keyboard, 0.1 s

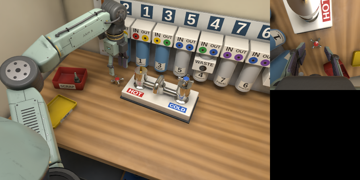R -69 596 706, 0 100 0, -60 0 -80, 60. Camera 689, 1 72 69, 100 -1 0

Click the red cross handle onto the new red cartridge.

> a1 f8 q1
